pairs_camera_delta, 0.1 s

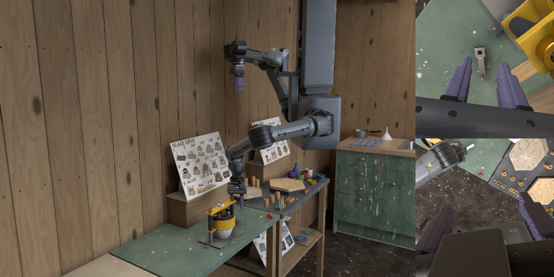R 162 -256 1800, 2 98 18, -4 -18 98, 94. L 149 348 1782, 2 98 18, -100 3 -1, 37. Base. Camera 774, -2 -98 -18

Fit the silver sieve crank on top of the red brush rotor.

R: position x=+0 y=+0 z=+0 | L: position x=+5 y=+22 z=+11 rotation rx=-0.2 ry=-9.1 rz=-1.7 | base forward=+0 left=+0 turn_left=+0.0
